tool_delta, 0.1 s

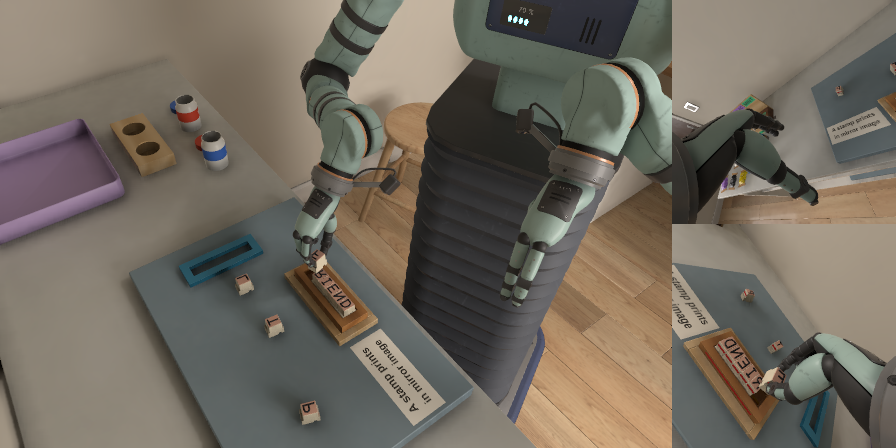R -34 627 542, 1 100 -2, -68 -1 -73, 8, tips 13 24 104, 14 51 106, 6 37 53. L 220 474 395, 0 100 0, 53 0 85, 81, tips 13 10 103, 18 -89 104, 3 -90 105. Base. Camera 735, 0 71 70, 100 0 0

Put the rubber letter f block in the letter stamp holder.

R487494512500498522492t502516495i502483494m500500500 L500500500500500500500 B500500500
